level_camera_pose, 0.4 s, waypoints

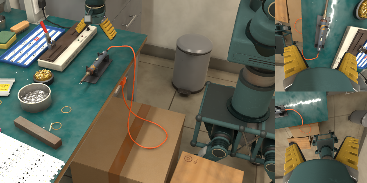R 66 513 1262, 0 100 0, 32 0 95, 87. L -131 598 1032, -1 100 0, -95 -1 32, 87. Camera 753, 2 64 77, 100 -3 0
R516628565500600500532500595087 L467650508499600500405499532087

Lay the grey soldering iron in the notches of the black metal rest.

L467648508499600499405500532087
